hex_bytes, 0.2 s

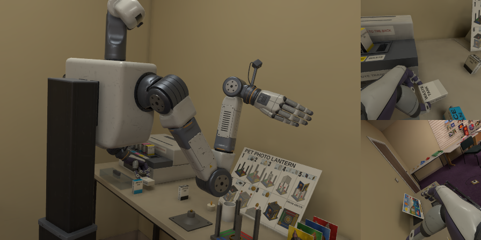R 387 108 1064, 93 36 10, 11 0 -99, 96, tips 15 -12 123, 21 106 124, 4 106 125, -13 107 122, -28 104 102. L -149 579 1704, 41 82 -40, -70 0 -72, 28, tips 15 -15 125, 15 -73 125, 6 -44 66, -10 -40 59, -21 -39 54. Base. Camera 632, 1 15 99, 100 -7 0

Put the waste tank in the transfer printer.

80080080080080080000080080080080080080080080080080080080080080080080A7F77B0800800800DB68008008008008008008008007EC8017FB7F47FF7F37F4800800800
